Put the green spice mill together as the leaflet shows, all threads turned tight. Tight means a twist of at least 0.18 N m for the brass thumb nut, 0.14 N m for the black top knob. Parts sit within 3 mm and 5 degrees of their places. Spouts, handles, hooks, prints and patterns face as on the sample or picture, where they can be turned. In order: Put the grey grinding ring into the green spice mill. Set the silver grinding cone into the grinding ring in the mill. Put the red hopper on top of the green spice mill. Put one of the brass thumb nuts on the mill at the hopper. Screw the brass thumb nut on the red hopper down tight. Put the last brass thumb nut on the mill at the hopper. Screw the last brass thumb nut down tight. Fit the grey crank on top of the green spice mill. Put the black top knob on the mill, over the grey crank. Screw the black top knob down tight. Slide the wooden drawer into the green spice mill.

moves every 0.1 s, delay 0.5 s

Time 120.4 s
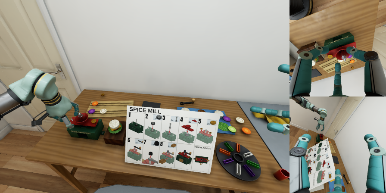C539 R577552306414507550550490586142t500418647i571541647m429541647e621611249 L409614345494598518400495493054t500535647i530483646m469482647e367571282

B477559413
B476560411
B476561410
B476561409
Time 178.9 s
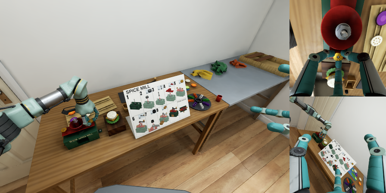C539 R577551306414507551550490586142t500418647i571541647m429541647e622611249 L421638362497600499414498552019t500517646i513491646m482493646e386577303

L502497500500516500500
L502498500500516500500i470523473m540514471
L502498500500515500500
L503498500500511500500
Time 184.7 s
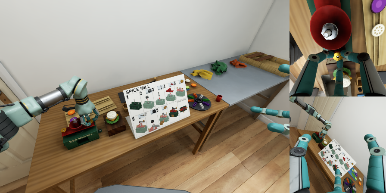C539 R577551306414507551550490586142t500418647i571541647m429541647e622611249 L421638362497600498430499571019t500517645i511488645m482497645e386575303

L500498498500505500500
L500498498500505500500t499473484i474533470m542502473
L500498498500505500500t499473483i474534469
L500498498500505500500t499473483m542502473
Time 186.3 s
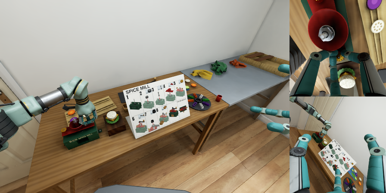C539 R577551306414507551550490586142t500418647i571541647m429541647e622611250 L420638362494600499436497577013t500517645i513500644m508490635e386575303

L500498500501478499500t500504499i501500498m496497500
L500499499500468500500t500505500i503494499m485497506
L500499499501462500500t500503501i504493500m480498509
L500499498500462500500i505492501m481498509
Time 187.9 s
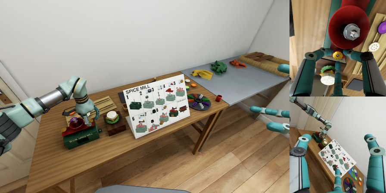C539 R577552307414507551550491586142t500418647i571541647m429541647e622611249 L421638363499600498405499530034t500523646i520489647m473487649e387578302

L500500499500504500500t500490495i487508493m513507493
L500499498500507500500t500480489i474515484m524514483
L500499498500509500500t500472484i466519475m532519474
L500498498500510500500t500479489i474515483m526514482
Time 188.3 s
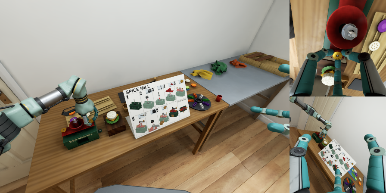C539 R577551306414507551550490586142t500418647i571541647m429541647e622611249 L421637363499600498406499533024t500520647i518489647m483490647e386577303

L500498498500511500500t500476486i471517479m529515479
L500497498500511500500t500474484i469520475m533516475
L500498498500511499500t500472482i467522472m536517471
L500497498500511499500m536516471
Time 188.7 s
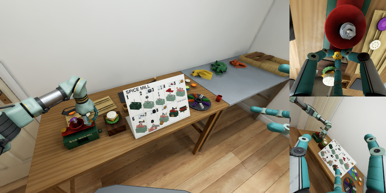C539 R577551306414507551550490586142t500418647i571541647m429541647e622611249 L421637363498600498408499539019t500518646i516491646m485493646e386577302

L500497498500511499500i468523472m537515471
L500497498500511500500i469524472m537514471
L500497499500511500500
L500497499500511500500i470526472m538512471
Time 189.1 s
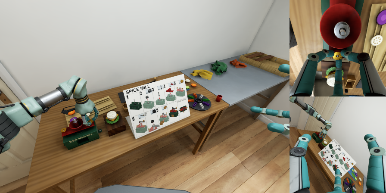C539 R577551306414507551550490586142t500418647i571541647m429541647e622611249 L421638362498600498414499551018t500517645i514489645m484495645e386576302

L500497498500511500500
L500497498500511500500i471528472m539510471
L500497498500511500500
L500497498500510500500i473529472m540508471
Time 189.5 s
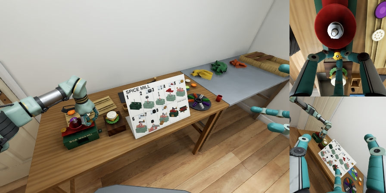C539 R577551306414507551550490586142t500418647i571541647m429541647e622611249 L421638362499600498421500562018t500516645i513488645m483496645e386576302

L500497498500508500500
L500497498500506500500t499473483i473531472m540506471
L500497498500505500500
L500498498500500500500t499473483i474533471m541505471
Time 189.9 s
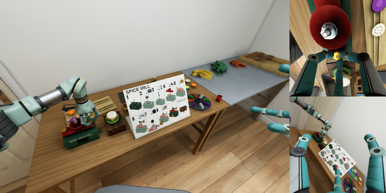C539 R577551306414507551550490586142t500418647i571541647m429541647e622611249 L421638362498600498430500571018t500516645i512487645m483498645e386575302

hold
hold
Lt499473483i474533471m541504472
L499498498500500500500
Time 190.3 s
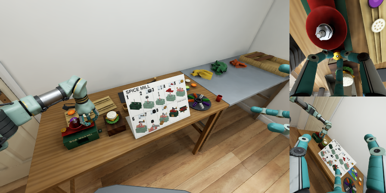C539 R577551306414507551550490586142t500418647i571541647m429541647e622611249 L421638362498600498435500576018t500516645i512487645m483498645e386574302

Lt499473483i474534471m541503472
Lt499476486i472529473m538507474
L499498497500500501500t500490495i487511492m517504492
L499497496501499501500t500501500i499500500m499500500
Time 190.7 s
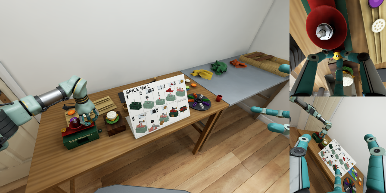C539 R577551306414507551550490586142t500418647i571541647m429541647e622611249 L421638363498600498434500575018t500516645i513487645m484497645e386575303

L499497496501494501500t500502500i501499500m499499500
L499498497501488501500t500502500i503499500m498498500
L499498498500479501500t500503499i504498499m499497499
L499499498500472501500i503499500m499498499
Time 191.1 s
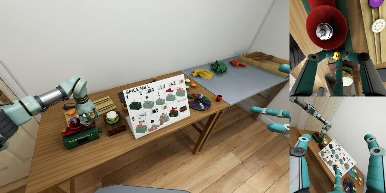C539 R577551306414507551550490586142t500418647i571541647m429541647e622611249 L421638363498600498434500575019t500517645i513487646m484497645e386575303

L499499499501467500500i502499500
L500499499501467500500t500499500
L500499499501475500500
Lm501500500
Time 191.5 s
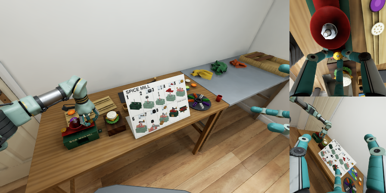C539 R577551306414507551550490586142t500418647i571541647m429541647e622611249 L421637362497600499425499567026t500521645i515486646m479495646e386575303

hold
L499499498500499500500
hold
hold
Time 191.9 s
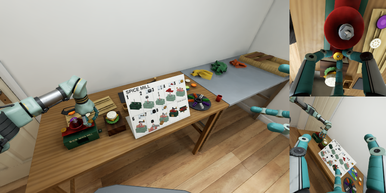C539 R577551306414507551550490586142t500418647i571541647m429541647e622611249 L421637362497600498406498535028t500521645i517485646m479494645e386577302

L500499499
Lm501501500
L500492499t500508501i507498501m494495501
L499477499t500512502i511497501m490490501
L499460498504495500500i511498501m491489501
L498450495512485500500t500506500m495493500
L497447490517475499500t500503500m499497500
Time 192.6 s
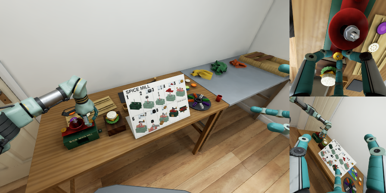C539 R577551306414507551550490586142t500418647i571541647m429541647e622611249 L421637362497600498405498531028t500521645i517485646m479494646e386577302

L492448484518468498500
L489449479514464496500
L485451473508461495500
L484452470504461493500
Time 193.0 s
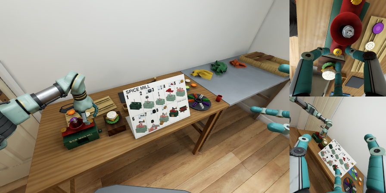C539 R577551306414507551550490586142t500418647i571541647m429541647e622611249 L421627362497600503403496525050t500532647i528483647m470484647e383572301

L483454469501462493500e483477482
L484458471500466494500e487476486
L486464475500472495500e488476486
L490473480500480497500e491482489
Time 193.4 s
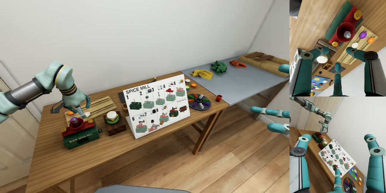C539 R577551306414507550550490586142t500418647i571541647m429541647e622611249 L418609356495598520401499484052t500534647i529483647m470483647e375568294

L494484488500489498500
hold
hold
L500499500
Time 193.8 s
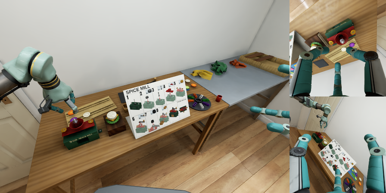C539 R577552306414507551550490586142t500418647i571541647m429541647e622611249 L412595347495598519417506445052t500534647i529483647m470483647e369560287

hold
B501500499
B504499496
B510497491
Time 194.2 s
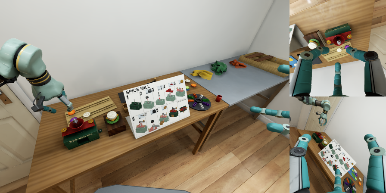C539 R577552307414507551550490586142t500418647i571541647m429541647e622612249 L411591344495598518423508437052t500534647i529483647m470483647e368558285

B516496485
B523494480
B528492474
B534490469
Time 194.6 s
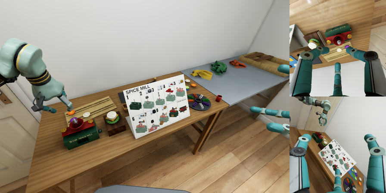C539 R577552307414507551550490586142t500418647i571541647m429541647e622612250 L411591344495598518423508437052t500534647i529483647m470483647e368557286

B539489464
B544488460
B547486456
B551485453
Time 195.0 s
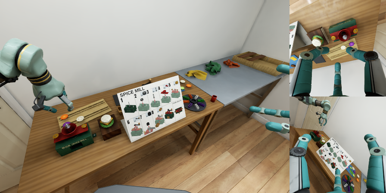C539 R577552307414507551550490586142t500418647i571541647m429541647e623612250 L411591345495598518423508437052t500534647i529483647m470483647e369558287

B554484450
B557483447
B559482445
B560481444
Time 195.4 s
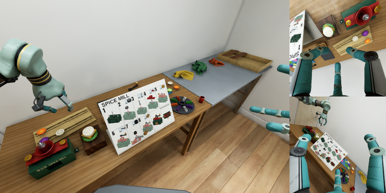C539 R577552307414507551550490586142t500418647i571541647m429541647e622612250 L411591344495598518423508437052t500534647i529483647m470483647e369558286

B561481443
B561481443
B561482444
B559482445
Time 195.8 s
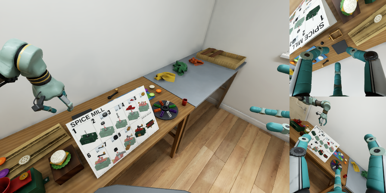C539 R577552307414507551550490586142t500418647i571541647m429541647e623612249 L411591344495598518423508437052t500534647i529483647m470483647e369558286

B558482446
B555483448
B552484452
B549486455
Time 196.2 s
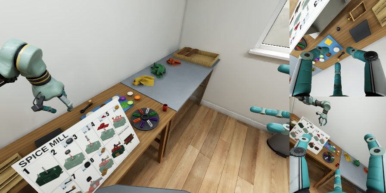C539 R577552306414507551550490586142t500418647i571541647m429541647e622612249 L411591344495598518423507437052t500534647i529483647m470483647e368557285

B545487459
B541489462
B535490467
B530492472
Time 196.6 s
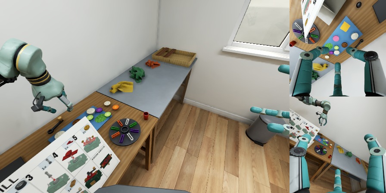C539 R577552306414507551550490586142t500418647i571541647m429541647e622612248 L411591344495598518423507437052t500534647i529483647m470483647e368557284

B524493478
B519495483
B513496488
hold
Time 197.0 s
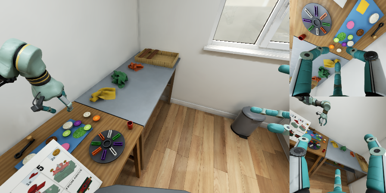C539 R577552306414507551550490586142t500418647i571541647m429541647e622612248 L411591343494598518423507437052t500534647i529483647m470483647e368557284

hold
hold
hold
hold
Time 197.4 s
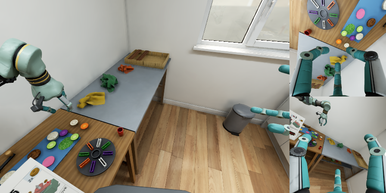C539 R577552306414507550550490586142t500418647i571541647m429541647e622612248 L411591343494598518423507437052t500534647i529483647m470483647e367557284

hold
hold
hold
hold
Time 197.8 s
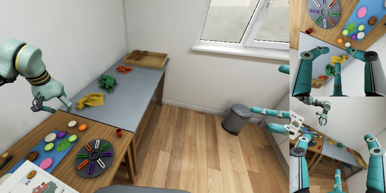C539 R577552306414507551550490586142t500418647i571541647m429541647e622612250 L411591344495598519423508437052t500534647i529483647m470483647e368557286

hold
hold
hold
L486506496502498501500
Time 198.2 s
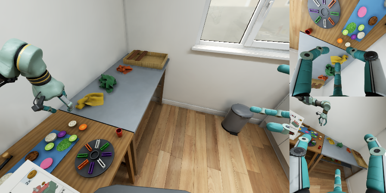C539 R577552307414507551550490586142t500418647i571541647m429541647e622612249 L411591344495598518423507437052t500534647i529483647m470483647e368557285

L471515492504496502500
L453524487504494503500
L444528484503493503500
L438530483501492503500
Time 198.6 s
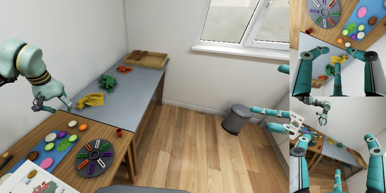C539 R577552306414507551550490586142t500418647i571541647m429541647e622612249 L411591344495598518423508437052t500534647i529483647m470483647e368557286

L437532483500492502500
L437532484500491502500
L438532484500491502500
L438532484500491502500
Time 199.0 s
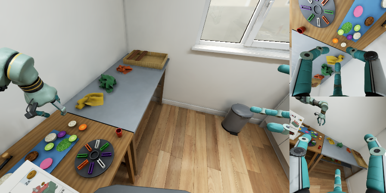C539 R577552306414507551550490586142t500418647i571541647m429541647e622612249 L398598341491597522426508433052t500534647i529483647m470483647e362560274

L438532483500491502500
L437532483500491502500
L437531483500491502500
L437532483501491502500
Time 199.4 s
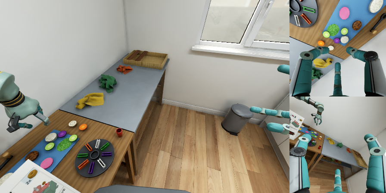C539 R577552307414507551550490586142t500418647i571541647m429541647e622612249 L376610336486597520433506426052t500534647i529483647m470483647e357559259

L437532484501491502500
L438532484501491502500
L439532484500492501500
L447532486496493496500
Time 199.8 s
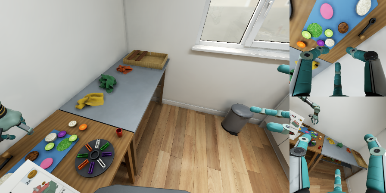C539 R577552307414507551550490586142t500418647i571541647m429541647e622612250 L354621330482597518442505419052t500534647i529483647m470483647e355556250

L456532489491494491500
L470530494490495488500
L482529496490496489500
L492521498494497492500
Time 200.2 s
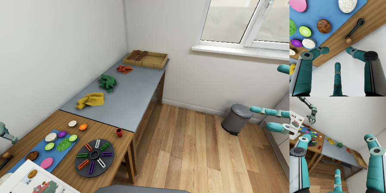C539 R577552307414507551550490586142t500418647i571541647m429541647e622612250 L332633325479596517450504413052t500534647i529483647m470483647e354556248

L498511498
hold
hold
hold
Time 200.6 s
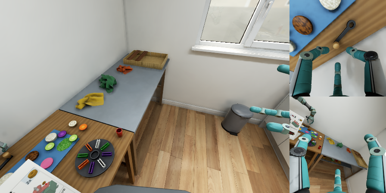C539 R577552307414507551550490586142t500418647i571541647m429541647e622612250 L320645322490599506456501410052t500534647i529483647m470483647e357566259

L502507502499500501500t500499500i498501500m501501500
L504516506499501501500t500495500i495503500m504502500
L505524507
L504524504t500495500i495503500m504502500
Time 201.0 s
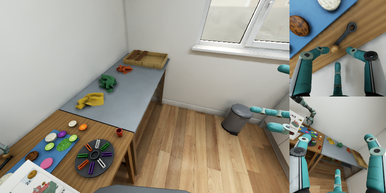C539 R577552306414507551550490586142t500418647i571541647m429541647e622612249 L319648322494600503458500409052t500534647i529483647m470483647e359569263

L502520500t500495500i495503500m504503500e506510510
L501515499t500495500i495503500m504503500
Lt500495500i495503500m504503500
L501503499t500495500i495503500m504502500
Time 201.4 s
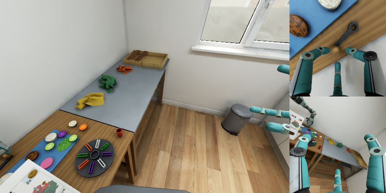C539 R577552307414507551550490586142t500418647i571541647m429541647e622612250 L320652324493600502457499410045t500530646i525485647m473484647e360572266

Lt500495500i495503500m504502500
Lt500495500i495503500m504502500
Lt500495500i495503500m504502500
Lt500501500i499501499m504502500
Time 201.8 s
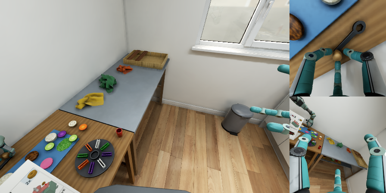C539 R577552307414507551550490586142t500418647i571541647m429541647e622612249 L320659324493600502457499410033t500524646i520488647m477487647e362575269

Lt500501500m502501500
Lt500492497i490507495m509505496
Lt500484493i481511489m517510490
Li481511489
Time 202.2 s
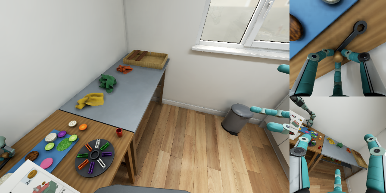C539 R577552307414507551550490586142t500418647i571541647m429541647e622611249 L320659324493600502457499410024t500519647i516490647m481489647e362575269

hold
Li483511490
hold
hold
hold
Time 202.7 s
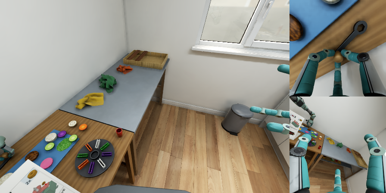C539 R577552307414507551550490586142t500418647i571541647m429541647e622611249 L320659324493600502457499410019t500518646i514492646m484491646e362575269

L502497499
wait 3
L502491498
L503483498
L504472498500502500500
L508465499500506500500
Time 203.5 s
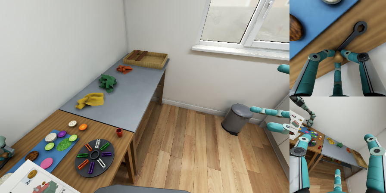C539 R577552307414507551550490586142t500418647i571541647m429541647e622611249 L320659324493600502457499410019t500518646i514492646m484491646e362575268

L521462503499511500500t500485493i481510489m517509490
L537463508499516500500t500483492i479512487m519511489
L552464513498519499500t500482490i477513485m521512487
L560463515498521499500t500481490i476514484m522513486
L564462515498522498500
